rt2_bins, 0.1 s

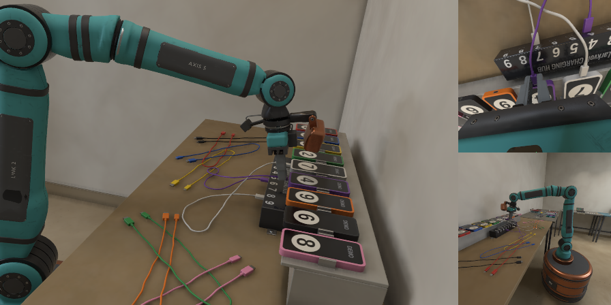R 716 47 119, 23 -7 -97, 26 97 0, 11. Camera 494 -808 513, 8 92 -37, 99 -5 10

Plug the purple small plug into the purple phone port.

0 128 128 128 128 128 128 254
